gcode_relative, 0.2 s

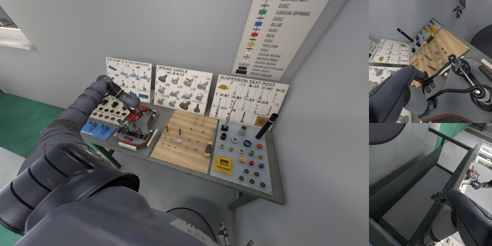R 229 -164 702, 95 -2 -30, -5 98 -22, 96, tips 15 -12 123, 21 106 124, 4 106 125, -13 107 122, -28 104 102. L 419 567 926, 10 0 -99, -28 96 -3, 18, tips 14 -29 123, 23 -64 125, 6 -60 123, -11 -43 56, -22 -42 51. Head 32 49. Camera 117 41 1448, 56 35 -75, 52 -85 0

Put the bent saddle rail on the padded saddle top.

T2 G91 G1 X-0.1 Y0.6 Z-6.9 A0.0 B0.0 C0.0 S3.3
